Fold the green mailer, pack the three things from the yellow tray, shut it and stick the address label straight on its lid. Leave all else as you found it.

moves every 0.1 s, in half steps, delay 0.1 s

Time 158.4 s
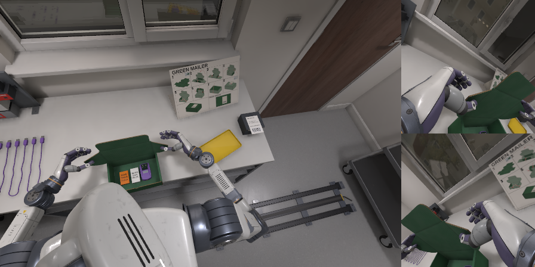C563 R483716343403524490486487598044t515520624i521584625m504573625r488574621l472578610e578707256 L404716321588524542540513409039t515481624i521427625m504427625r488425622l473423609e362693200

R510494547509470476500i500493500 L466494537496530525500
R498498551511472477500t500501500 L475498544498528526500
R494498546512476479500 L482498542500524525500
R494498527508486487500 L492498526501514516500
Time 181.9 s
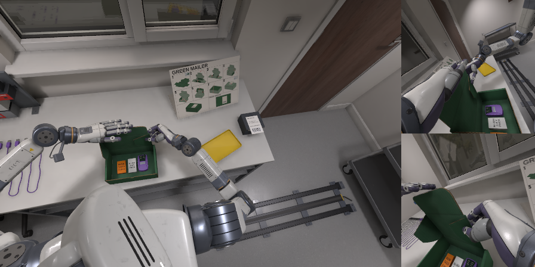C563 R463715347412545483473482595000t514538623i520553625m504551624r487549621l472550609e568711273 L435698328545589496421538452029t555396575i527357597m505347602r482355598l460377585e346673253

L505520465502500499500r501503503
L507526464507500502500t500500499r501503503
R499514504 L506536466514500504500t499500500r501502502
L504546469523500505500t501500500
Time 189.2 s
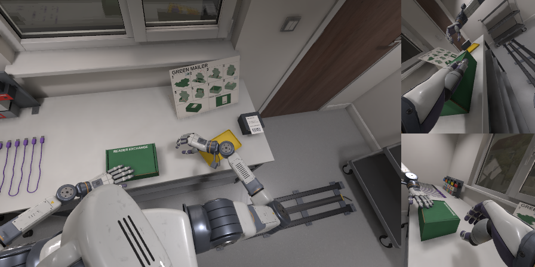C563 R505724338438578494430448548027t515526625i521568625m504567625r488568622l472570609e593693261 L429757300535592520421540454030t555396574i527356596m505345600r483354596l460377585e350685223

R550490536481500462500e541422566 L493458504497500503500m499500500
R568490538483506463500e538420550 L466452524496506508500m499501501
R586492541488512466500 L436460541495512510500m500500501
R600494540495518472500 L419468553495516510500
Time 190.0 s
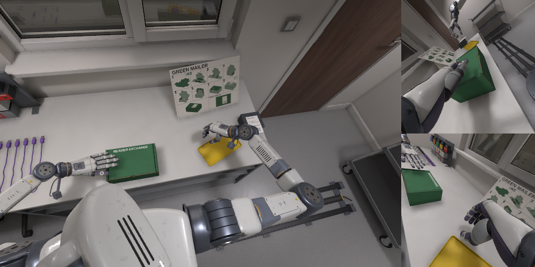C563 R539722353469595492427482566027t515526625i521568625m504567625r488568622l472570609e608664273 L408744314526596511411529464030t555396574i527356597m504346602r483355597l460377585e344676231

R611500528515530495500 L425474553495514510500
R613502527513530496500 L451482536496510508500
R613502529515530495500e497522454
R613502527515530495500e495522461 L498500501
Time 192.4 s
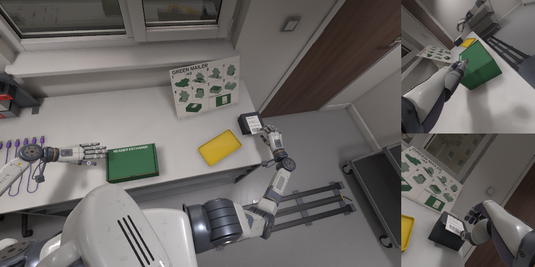C563 R615734370481567572488425566027t515526625i521568625m504567625r488568622l472570609e583703257 L395739322521597507407522471030t555396574i527356597m504346602r483355597l460377585e344674240

R493548523527500506500
R489532537516500503500
R489516544
R490506539
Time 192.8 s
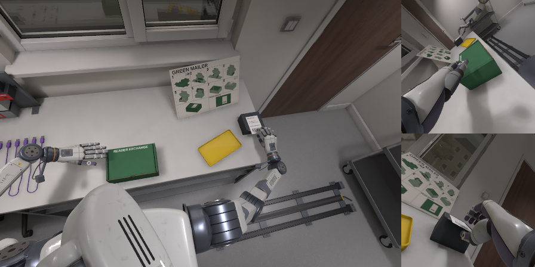C563 R613742376479553582492415552027t515526625i521568625m504567625r488568622l472570609e576707272 L395739322521597507407522471030t555396574i527356597m504346602r483355597l460377585e344674240

R496500525
hold
hold
R500500500
hold
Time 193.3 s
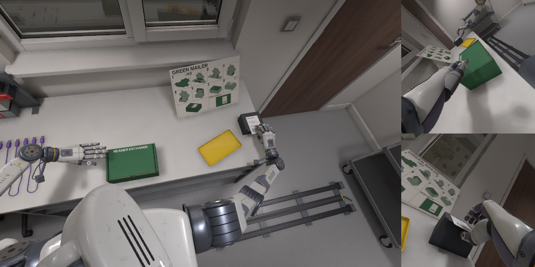C563 R612743380479553582491415553027t515526625i521568625m504567625r488568622l472570609e576705277 L395739322521597507407522471030t555396574i527356597m504346602r483355597l460377585e344674240

Rt500507500i500497501m500495500r500495500l500495500
hold
Rt500506500i500496500m500495500r500494500l500495500
Rt500506500i500493500m500495500r500494500l500495500
Rt500505500m500495500r500494500l500495500
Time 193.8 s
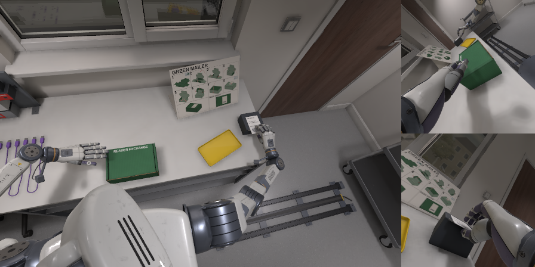C563 R612743380479553582491415553016t515532625i521565626m504562625r488563622l472565609e576705277 L395739322521597507407522471030t555396574i527356597m504346602r483355597l460377585e344675240

Rt500506500i500494500m500495500r500494500l501495500
Rt500506500i500493500m500495500r500494500l501495500
Rt500501500i500494500m500495500r500494500l500495500
Rt500500499i500493499m500494500l500495500
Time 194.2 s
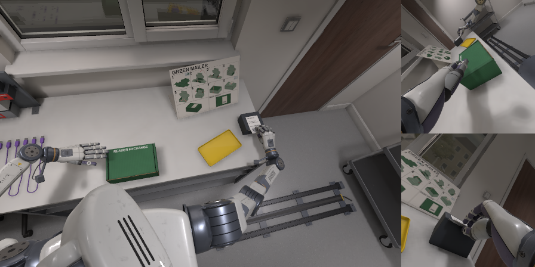C563 R612743380479553582491416553002t515538625i521556626m504555626r488555622l473557609e576705277 L395739322521597507407522472030t555396574i527356597m504346602r483355597l460377585e344675240

Rt501507498i500498499m500499499r500495499l500495500
Rt501513496i500498498r500497500
Rr500499499
Rt501510497m500499499r501497499
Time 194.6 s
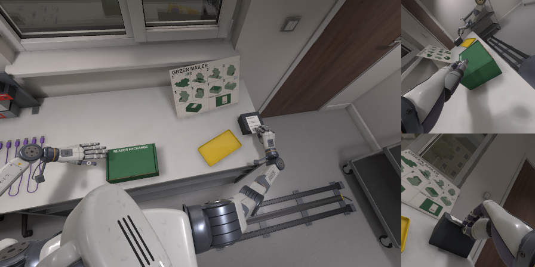C563 R612743380479553582491415553000t515539625i521553625m504554625r487552623l472552609e576705277 L395739322521597507407522471030t555396574i527356597m504346602r483355597l460377585e344675240

Ri499497499m500498499r501496498
R500496500t501510497i499496499
R500486500t501512497
R501474497t501513496i500496499m500498499e503506472
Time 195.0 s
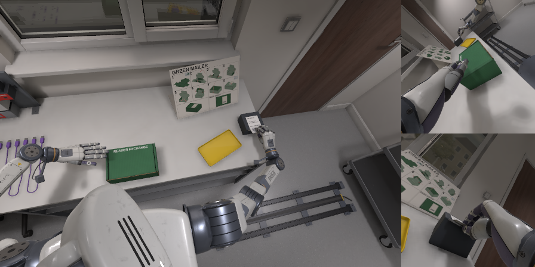C563 R612742380479553582491415553000t515540625i521553625m504554625r487553622l472552609e576705277 L395739322521597507407522471030t555396574i527356597m504346602r483355597l460377585e344675240

R502464493497502499500i500494498e507506459
R503456491493500498500i500493497m500496498l500499500
R504448486491500499500
R504440488484500497500
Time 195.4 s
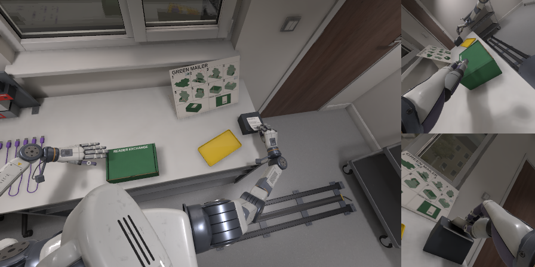C563 R613736379480555581491417555000t515543624i521553625m504554625r488549621l472551609e577706270 L395739322521597507407522471030t555396574i527356597m504346602r483355597l460377585e344674240

R503428491477500493500
R501420497470500493500
R500418500466500493500e591414446
R498436501473500494500
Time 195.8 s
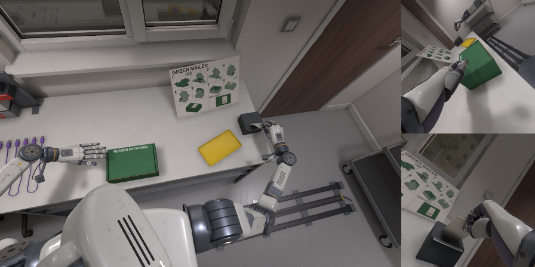C563 R614722377482567572488426566000t515543624i521553625m503554625r488549621l472551609e586701258 L395739322521597507407522471030t555396574i527356597m504346602r483355597l460377585e344674240

R496466501486500496500
R498494501496500499500
hold
hold
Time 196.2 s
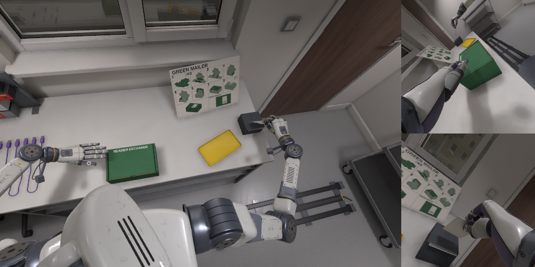C563 R613715377484577562486436575000t515543624i521554625m503554625r488549621l472551609e596689254 L395739322521597507407522471030t555396574i527356597m504346602r483355597l460377585e344674240

hold
hold
hold
R502502499
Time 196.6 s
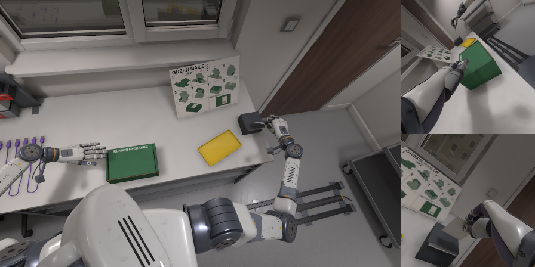C563 R613715377484577562486436575000t515543624i521554625m503554625r488549621l472551609e596690254 L395739322521597507407522471030t555396574i527356597m504346602r483355597l460377585e344674240

hold
hold
hold
R459494493493500498500
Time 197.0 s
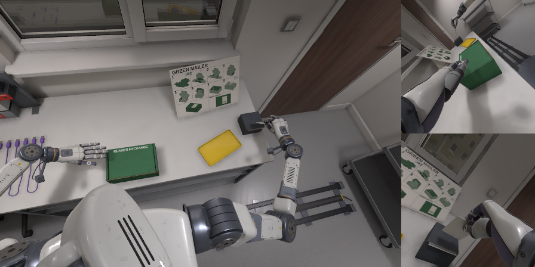C563 R613715376484576562486436575000t515543624i521554625m503554625r488549621l472551609e596690254 L395739322521597507407522471030t555396574i527356597m504346602r483355597l460377585e344674240

R416488484486502496500
R390484476482502496500e560400452
R395486476482500496500e571362480
R418492483486500496500e562360509
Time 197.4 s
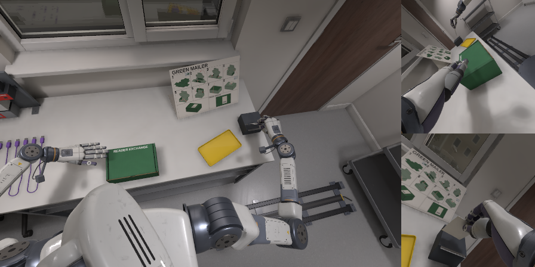C563 R598713373487582555485443581000t515543624i521554625m503554625r488549621l472551609e607672247 L395739322521597507407522472030t555396574i527356597m504346602r483355597l460377585e344675240

R442498490492498501500e536404519
R458498493494498502500e507482502
R466496493
R470496493496502499500
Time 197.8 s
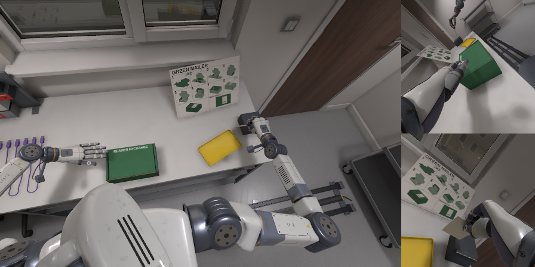C563 R586712370487586550483449584000t515543624i521553625m503554625r488549621l472551609e610664247 L395740322521597507407522471030t555396574i527356597m504346602r483355597l460377585e344675240

R468496494494502500500
R462496494493500498500
R434494486489500498500
R407490481484500497500
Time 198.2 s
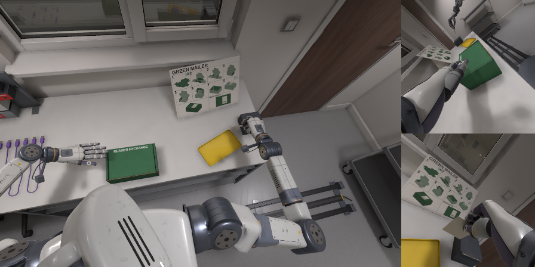C563 R580711369488587547484451586000t515543624i521553625m503554625r488549621l472551609e606672246 L395739322521597507407522472030t555396574i527356597m504346602r483355597l460377585e344675240

R391486478482500496500t500509496i499492497m501496498
R389488478484500495500
R391490478484500495500
R389490478484500497500
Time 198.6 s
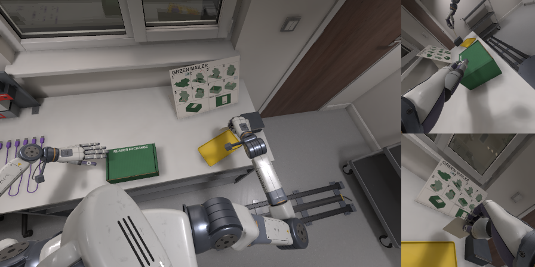C563 R558709364491593536483463591000t515542624i521553625m504554625r488549621l472551609e599686250 L395739322521597507407522471030t555396574i527356597m504346602r483355597l460377585e344675240

R389492476484500497500
R390494476486500496500
R390496474489500498500
R388498475491500499500
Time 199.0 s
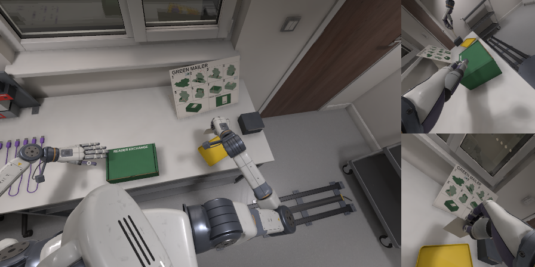C563 R538708359494596527482472594000t515542624i521553625m504554625r488549621l472551609e595691260 L395739322521598507407522472030t555396574i527356597m504346602r483355597l460377585e344675240

R388502475494500500500
R388504475496500499500
R390506474496500499500
R390506474
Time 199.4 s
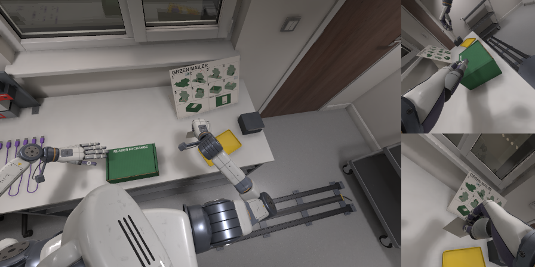C563 R516708353495597523483476596000t515542624i521553625m504554625r488549621l472551609e583701272 L395739322521598507407522472030t555396574i527356597m504346602r483355597l460377585e344675240

R390508474500500500500
R389508472
R391510471
R391510471503500501500
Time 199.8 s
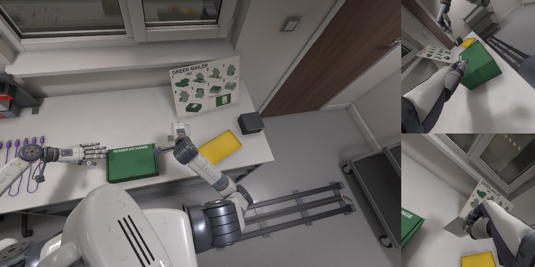C563 R491710347495597523483477596000t515542624i521553625m504554625r488549621l472551609e558713280 L395739322521598507407522471030t555396574i527356597m504346602r483355597l460377585e344675240

R392510473
R392510473e406516510
R392510473503500501500e408510510
R392510473e410508503
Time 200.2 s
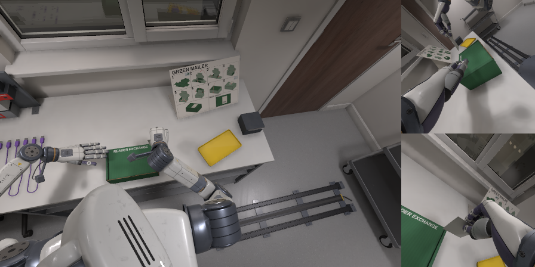C563 R472711342495597524483476596000t515542624i521553625m504554625r488549621l472551609e543717282 L395739322521597507407522472030t555396574i527356597m504346602r483355597l460377585e344674240

R389510472e407504500
R401508474e417500498
R437504483
R477502493
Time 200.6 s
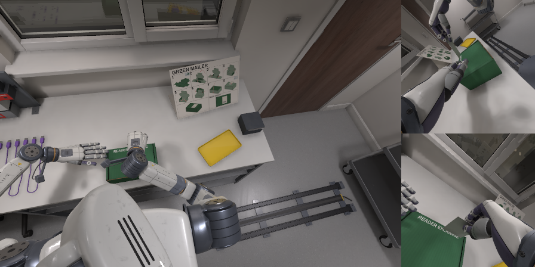C563 R450713337495597525483475595000t515542624i521552625m504554625r488549621l472551609e525718282 L395739322521597507407522472030t555396574i527356597m504346602r483355597l460377585e344674240

R500500500501500502500
hold
hold
R498510501
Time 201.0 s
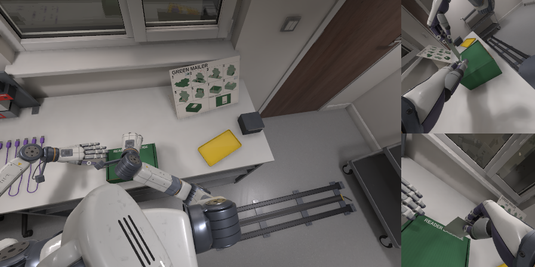C563 R448713336494597525483474595000t515542624i521552625m504554625r488549621l472551609e523718282 L395739322521597507407522472030t555396574i527356597m504346602r483355597l460377585e344674240

R497524499500502500500
R501530489502504499500
R506526473504502501500
R508520461504500501500
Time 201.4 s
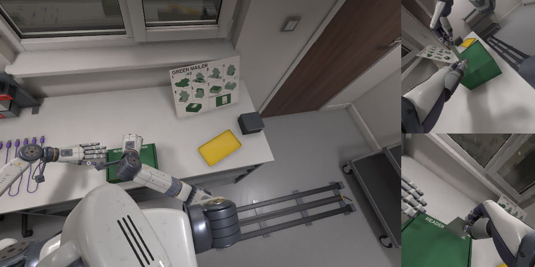C563 R447717335495597526485474595000t515542624i521552625m504554625r488549621l472551609e524718280 L395739322521597507407522471030t555396574i527356597m504346602r483355597l460377585e344675240

R509520457506500500500
R509526459507500502500
R509532463507500502500e535506473
R507536466507500502500e534504476 L523506505499502498500
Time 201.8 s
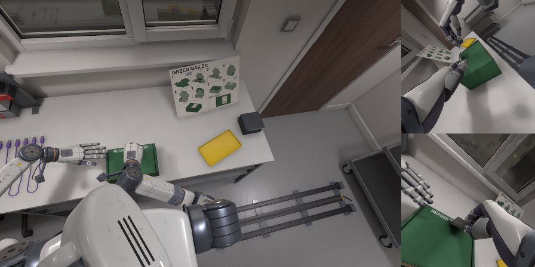C563 R449722328494595530485470594000t515542624i521552625m504554625r488549621l472551609e529720273 L395739322521597507407522471030t555396574i527356597m504346602r483355597l460377585e344674240

R507538470507500502500 L561516511501504497500
R506540475507500502500 L588524517501506496500
R506540481507500502500 L597526518501506496500
R504530486 L597526518501508496500
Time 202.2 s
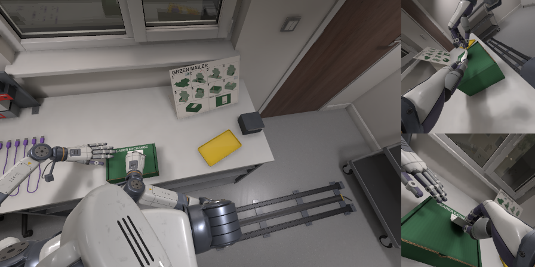C563 R450729321493594534485465592000t515542624i521552625m504554625r488549621l472551609e535721268 L405742324523597506407524474030t555396574i527356597m504346602r483355597l460377585e347679244

R502514493502500499500t501510497i499494498m500497499 L596526516503508495500
L574530513
L542538507501502497500
L516542503
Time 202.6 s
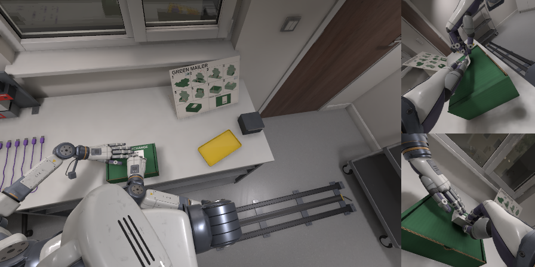C563 R451733320492593537485463592000t515542624i520553625m504554625r488549621l472551609e538721266 L423748327526596506406527478030t555396574i527356597m504346602r483355597l460377585e354687252

L504542499
L500532500
hold
hold
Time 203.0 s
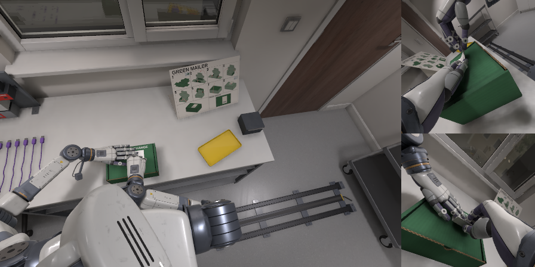C563 R451733320493593537485463592000t514542624i520553625m504554625r488549621l472551609e538721266 L425754328529596507407529479032t555396574i527354594m505343598r483353595l460377585e357690253

L499512498i500504504
Li500504505m499505506r499504505
Lm499506507
Lm499506508r499505505
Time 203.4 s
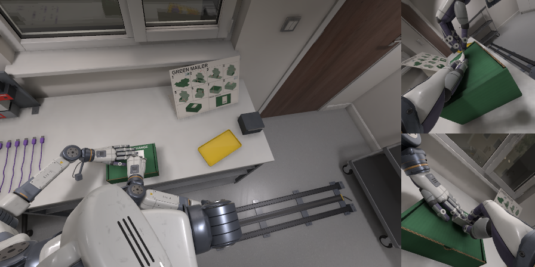C563 R451733320493593537485463592000t514542624i520553625m504554625r488549621l472551609e538721266 L425755328530595508407531479033t555396574i527354594m505343597r483352594l460377585e358691252

R499500503 Li500505506m499507508
Li500505506m499508509r499505506
R499500503 Li500505506m499509509r499504505
Li500505506r499505506
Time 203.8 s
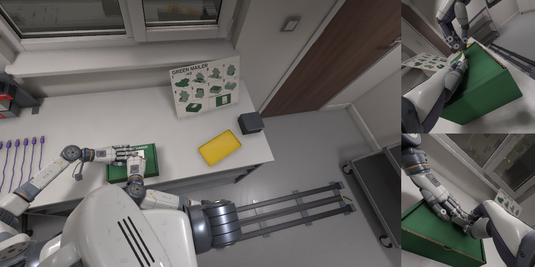C563 R451733320493593537485463592000t514542624i520553625m504554625r488549621l472551609e537721266 L426754328530595508407531479031t555396574i527355595m505344599r482354596l460377585e358691252

Lm499509509
Lm499508509r499505506
Rt501507498i500495498 Li501504504
R499502503t500502500i500499500m500499500 Lm499508509r500505506
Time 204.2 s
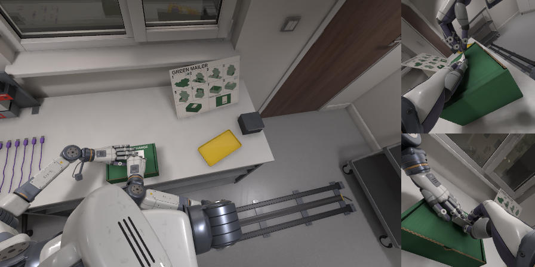C563 R451733320493593537485463592000t514542624i520553625m504554625r488549621l472551609e537721266 L426754328531595508407532479031t555396574i526356596m504345600r482354597l460377585e358691252

Rt500499500i500501500m500501500r500501500l500501500 Li501505505m499509510r500504504
Rt500497500i500504500m500504500r500504500l500504500
Rt500494500i500506500m500506500r500507500l501506500 Lm499510510r499504504
Rt501487499i500510500m500509500r500510500l500515500 Lr499505505
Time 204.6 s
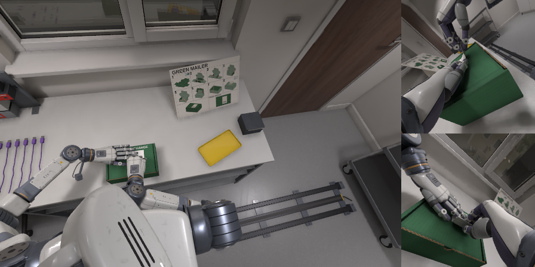C563 R451733320493593537485463592001t514539625i520555625m504556625r488551621l472553609e537721266 L426754328531595508407532479030t555396574i527356596m504345600r482355597l460377585e358691252

Rt501487499r500509500l500511500 Lm499510510
Rt501489499r500509501l500507500 Li501505505
Rt501491500l500503500 Lm499510510
Lm499510511
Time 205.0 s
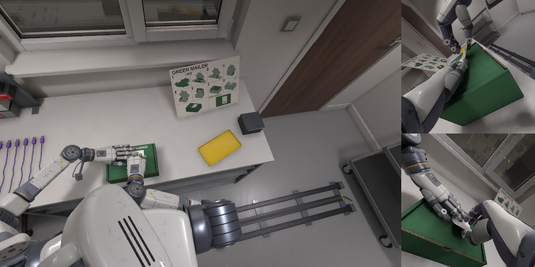C563 R451733320493593537485463592020t515529623i520564625m504564625r488562621l473565609e537721267 L426754328531595508407532480030t555396574i527357597m505346601r482355597l460377585e358691252

R501498496 Li500505505
R501504489t500498500i501500500 Li500505506m498510511
R503514484t500504501
R505516477t500505501 Lm499509510
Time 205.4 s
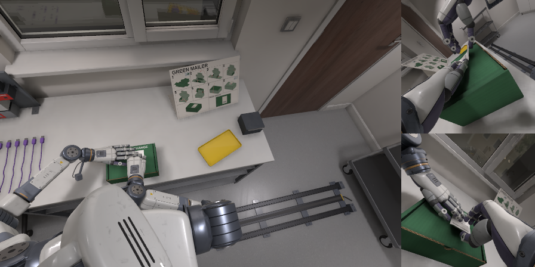C563 R451733319492593537485463592026t515524624i521564625m504564625r488565622l472567609e538721266 L426754328531595508407532479030t555396574i527357597m504346601r482356598l460377585e358691252

R506512473 Li501504504m499509509
R506506468t499503500e512500485
R508498468e510500486 Lr500504504
R507484470e506500485 Lm499510510
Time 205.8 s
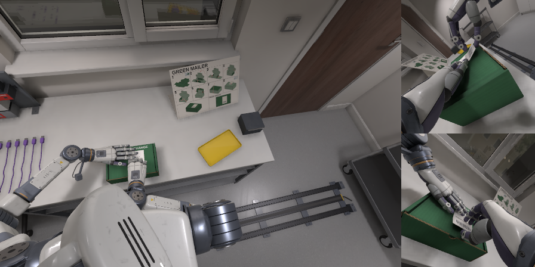C563 R452735313492593537485462592020t515529624i521564625m504564625r488565622l472567609e540721262 L426754328531595508407532480030t555396574i527357597m504346601r482356598l460377585e358691252

R505474477496498499500e499502490 Li500504504m499511511r500504505
R502478493484492495500
R498488511473486490500
R496496525469482489500 Lm499512511r500504504
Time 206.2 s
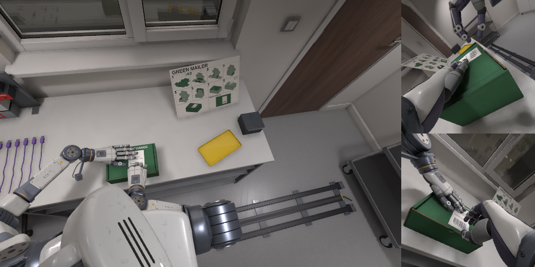C563 R454732308493594533483467593020t515529624i521564625m504564625r488565622l472567609e540722261 L426754328531595508407532479029t555396574i527357597m504346601r482355598l460377585e358691252

R494500527467480490500 Lr500503504
R496500527466480488500
R496500527466482488500 Li500503504r500503503
R494502527467482490500e472492548 Lr501507507
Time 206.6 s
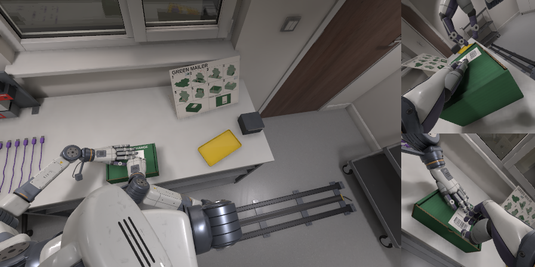C563 R453731312498599510469490594020t515530624i521564625m504564625r488565622l472567609e536721268 L426754328531595508407532479029t555396574i527357597m504346601r482355598l460377585e358691252

R494502525470482491500 Li500503503m499512512r501507507
R495502516481488494500 Lm499512512r500503502
R498500507 Li500502502m499512511r500502501
L494520496m499511510r500502500
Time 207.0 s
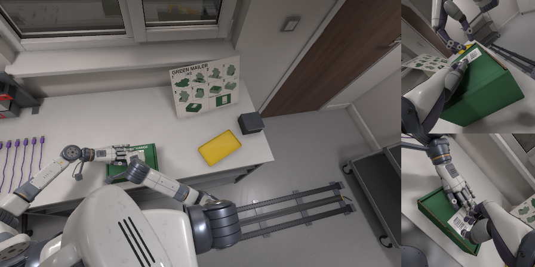C563 R452731316504600491458510590020t515530624i521564625m504564625r488565622l472567609e530720276 L426753328531595509408532480028t555396574i527358598m505347603r483357600l460377585e358691252

Li500501502r500502500
Li500501502
Li500501502m499512512r500504502
Li500501501r500504503
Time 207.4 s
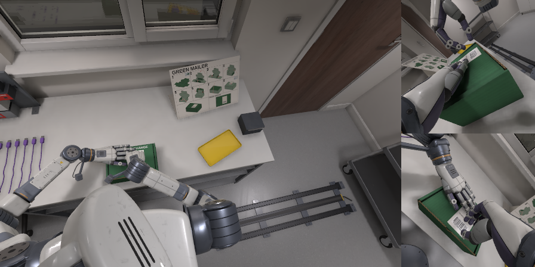C563 R452731316504599491458510590020t515530624i521564625m504564625r488565622l472567609e530720276 L426754328531595508407532479030t555396574i527356597m504346601r482356597l460377585e358691252

R499504503 Li500502502m499513513r500503502
Li500503503r500502502
Li500501501r500502503
Lr500501502
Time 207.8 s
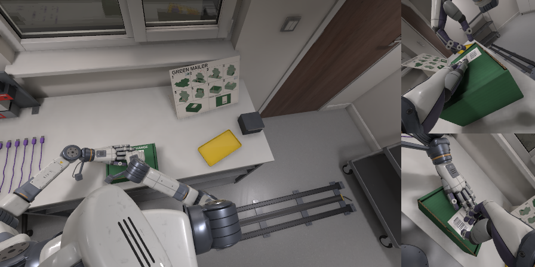C563 R452732316504599491458510590020t515530624i521564625m504564625r488565622l472567609e530720276 L426754328531595508408532479029t555396574i527357598m504346602r482357597l460377585e358691252

Li500501500r500502504
Li500501500
R497510509 Li500501500r500504505
R495524523 Li500501499r500503504
R494532527 Li500500498
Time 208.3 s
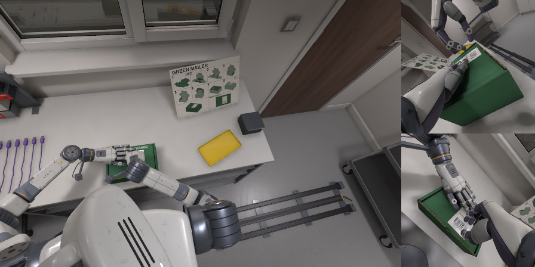C563 R452732316504599491458510590020t515530624i521564625m504564625r488565622l472567609e530720276 L426754328531595508408532479029t555396574i527357598m504347602r482356598l460377585e358691252

R496532520 Li500499497r500502503
R497530509 Li500498496r500502502
R497528505 Li500498495r500502502
R499522504 Li500497494
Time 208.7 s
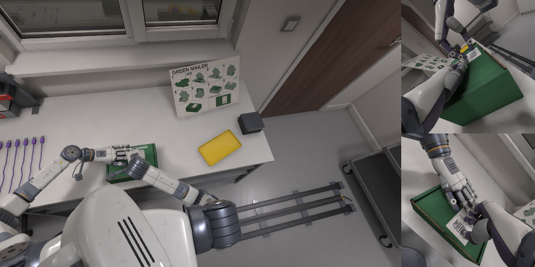C563 R451739320504599491458510590019t515530624i521563625m504564625r488565622l472567609e532720276 L426754328531595508408532479030t555396574i527356597m504346601r482355598l460377585e358691252

Ri500502501 Li501496493m500513513
R503516491m500502501 Li501498495
R508516478i500505502 Lm500514514
R510518467m500503502
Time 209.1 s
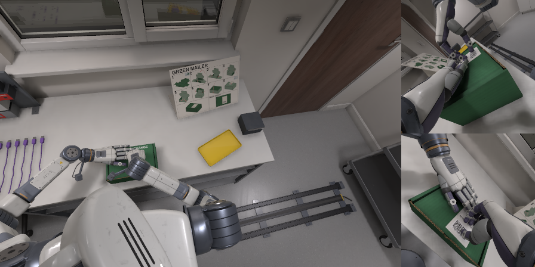C563 R451739320503600492458509591018t515530624i521562624m504563624r488565622l472567609e532720275 L426754328531595508407532479031t555396574i527355593m504345600r482354597l460377585e358691252

R509520459i500502501m500501501 Li500501502m499515515
R509520459 Li500502505m499515515
R509522459i500497500m500499499 Lr500503504
R508522468i500495500 Li500502504
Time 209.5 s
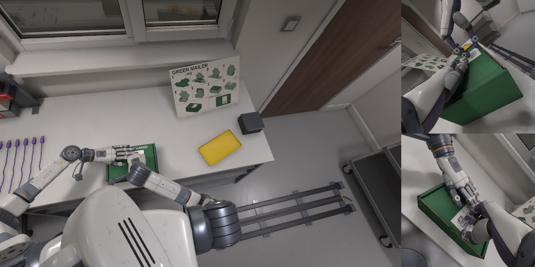C563 R452739314502600493459507591023t515530624i521570626m504565626r488565622l472567609e534721271 L426754328531595508407532479031t555396574i527355593m504345601r482355597l460377585e358691252

Ri500493499 Lm499516515
Ri501492499 Lr500502502
Ri501490498 Li500501501
Ri500491498 Li500501502
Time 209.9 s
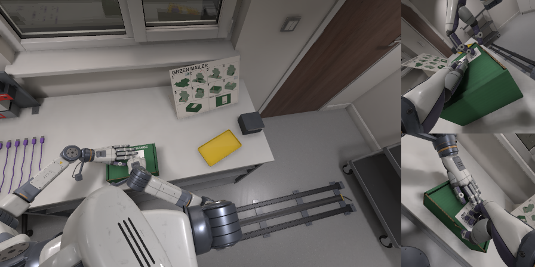C563 R453739311502600493458507591022t515530624i521568626m504564625r488565622l472567609e535721269 L426754328531595508408532479030t555396574i527356596m504346602r482355598l460377585e358691252

R504514494t500492500i500500499m500508500r500508500l500508500 Lr500503503
R504494494t500485500i500514500m500516500r500511500l500515500
R506470498i500517501m500518501r500512500 L497510497i499501501
R511440509499498498500i500514500m500513500r500508500 L495490497i499500500
